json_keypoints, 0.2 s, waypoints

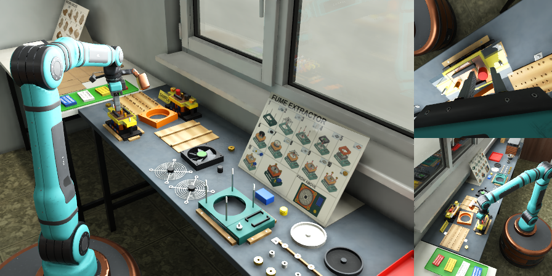R 345 528 99, 0 0 -100, 0 100 0, 33. Base. Camera 180 -1197 894, 27 83 -49, 95 -32 -2
{"arm": {"points": [344.9, 527.6, 218.7, 344.7, 501.3, 98.7, 344.7, 554.1, 98.8]}, "base": [0.0, 0.0, 0.000]}

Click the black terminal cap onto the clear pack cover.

{"arm": {"points": [352.7, 521.3, 242.7, 352.7, 495.0, 122.6, 352.7, 547.9, 122.7]}, "base": [-0.1, 0.1, 0.000]}
